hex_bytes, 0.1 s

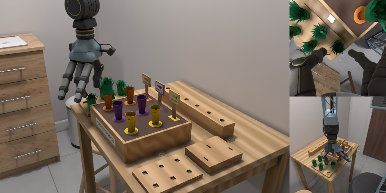R -194 369 887, 0 100 0, -35 0 -94, 62, tips 0 -44 176, 30 125 157, 0 41 178, -30 125 157. Camera 472, 0 42 91, 100 0 0

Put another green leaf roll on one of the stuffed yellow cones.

80480B88280080080096A80080F7FF800800800800800800800800800
